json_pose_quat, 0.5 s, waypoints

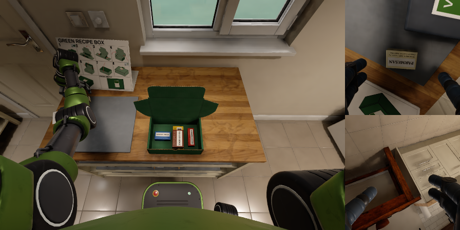R -127 -235 706, -76 -35 -55, 17 -92 36, 79, tips 0 -49 145, 12 48 146, -12 47 147. L 639 549 909, 0 0 -100, -41 91 0, 110, tips 0 64 145, 12 -62 147, -12 -63 147. Base. Head 0 60. Camera 99 1 1597, 50 0 -87, 0 -100 0
{"right": {"position": [-0.127, -0.235, 0.706], "rotation": [0.203, 0.879, -0.004, -0.430], "gripper": 0.079, "thumb": [0.000, -0.049, 0.145], "index": [0.012, 0.048, 0.146], "middle": [-0.012, 0.047, 0.147]}, "left": {"position": [0.639, 0.549, 0.909], "rotation": [0.001, 0.209, -0.978, 0.002], "gripper": 0.110, "thumb": [0.000, 0.064, 0.145], "index": [0.012, -0.062, 0.147], "middle": [-0.012, -0.063, 0.147]}, "base": [0.000, 0.000, 0.000], "head": [-0.001, 1.046]}

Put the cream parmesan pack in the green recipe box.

{"right": {"rotation": [0.202, 0.880, -0.004, -0.430], "index": [0.012, 0.047, 0.147]}, "left": {"position": [0.639, 0.546, 0.860], "gripper": 0.088, "thumb": [0.000, 0.051, 0.145], "index": [0.012, -0.052, 0.147], "middle": [-0.012, -0.053, 0.147]}, "head": [-0.003, 1.046]}
